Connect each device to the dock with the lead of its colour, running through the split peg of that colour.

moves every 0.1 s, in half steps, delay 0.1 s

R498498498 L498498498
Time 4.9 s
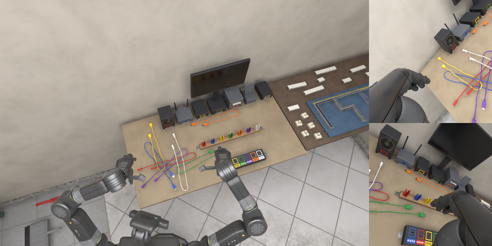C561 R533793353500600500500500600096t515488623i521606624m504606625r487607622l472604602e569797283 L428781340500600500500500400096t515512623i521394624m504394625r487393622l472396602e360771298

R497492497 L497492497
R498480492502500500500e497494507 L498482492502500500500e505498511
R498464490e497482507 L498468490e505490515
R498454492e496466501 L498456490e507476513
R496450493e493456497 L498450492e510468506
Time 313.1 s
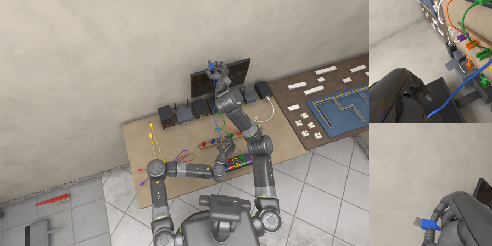C561 R522712441430508571572507569002t518537606i518563607m506545562r490543556l478541551e581766363 L543806391470524592405501468015t515474624i515432626m506457574r490460566l479461560e456789341

hold
L499500496
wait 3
L493498497t500496501i500506500
L487498497
L487498497t500496500i500507499
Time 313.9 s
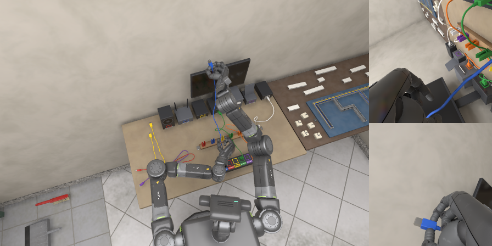C561 R522712441430508571572507569002t518537606i518563607m506545562r490543556l478541551e581766363 L542806391470524592405501468014t515474624i515433626m506457574r490460566l479461560e456789341

Lt500495500i500507500
Lt500495500i501506500
Lt500495500i501505500
Lt500495500i501506500
Lt500495500i500505500
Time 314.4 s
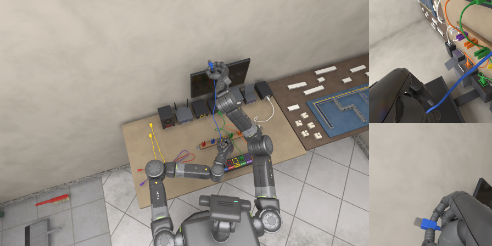C561 R522712441430508571572507569002t518537606i518563607m506545562r490543556l478541551e581766363 L541806391470524592405501468001t515466625i516443626m506456574r490460566l479461560e455789340

Lt500495500i501506499
Lt500494500i501507498
Lt500493499
Lt500492499
Lt500493498i501508498
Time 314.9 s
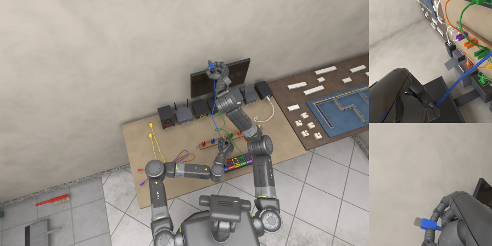C561 R522712441430508571572507569002t518537606i518563607m506545562r490543556l478541551e581766363 L541806391470524592405501468000t515461625i516446626m506456574r490460566l479461560e455789340

Lt501486495i502515495m500500497r500499498l500499498
R497500497 L500500498t502480492i504522492r500500497l501500497
R498514498500500498500 L497512503489500496500m500500497r500500497l501499497
R497530503497502497500 L492530512476500493500t502479492m500500497r500500497l501499497
R495548507497504495500 L488548521465502489500m500500497r500500497
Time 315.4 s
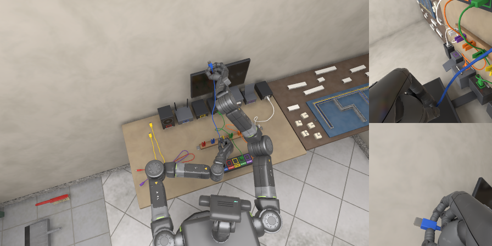C561 R522714441430508571572507569002t518537606i518563607m506545562r490543556l478541551e581767363 L541808392470530591405501468000t515461625i516447626m506456571r490460563l479461557e454789340

R493560508495504495500 L487560525456502485500m500500497r500500497l500500498e480512494
R493566508495504495500 L486566528451500484500m500500497r500500497l500500498
R493568508495506495500 L486566530449500484500i504521491m501500497l500500498
R496570509494506493500e507532503 L484570530449502483500m501500497r500499497l500499498
R496568509494504493500 L486568530449502483500m500500497l500499498
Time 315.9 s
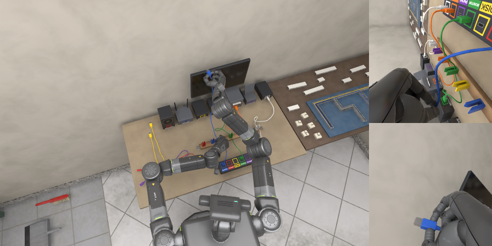C561 R521732444434515574575507565002t518537606i518563607m506545562r490543556l478541551e582776364 L538827399477568570405500469000t515460625i516446626m506456566r490460559l479460553e451793339

R495566507494504493500 L486568528451502484500m500499498
R495562505495504495500 L489562525456502485500m500499498r500499499l500499499
R497558503497504497500 L491558516471500490500
R498554500e510530498 L497554505487500495500r500499499
R498554498 L498554498r499499499
